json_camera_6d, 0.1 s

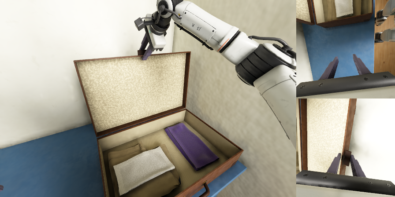R -24 -227 573, -34 21 92, -28 -95 12, 38. L -343 235 241, -8 72 69, 50 63 -60, 60. Base. Head -24 30. Camera 596, 0 -87 -50
{"right": {"position": [-0.024, -0.227, 0.573], "rotation": [-0.897, 0.218, -0.386, -0.281, -0.953, 0.116], "gripper": 0.038}, "left": {"position": [-0.343, 0.235, 0.241], "rotation": [0.864, -0.298, 0.405, 0.497, 0.628, -0.599], "gripper": 0.060}, "base": [0.000, 0.000, 0.000], "head": [-0.422, 0.519]}

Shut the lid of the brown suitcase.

{"right": {"position": [-0.020, -0.222, 0.570], "rotation": [-0.897, 0.216, -0.385, -0.282, -0.951, 0.125], "gripper": 0.037}, "left": {"position": [-0.343, 0.235, 0.241], "rotation": [0.864, -0.297, 0.406, 0.497, 0.628, -0.599], "gripper": 0.060}, "base": [0.000, 0.000, 0.000], "head": [-0.420, 0.520]}
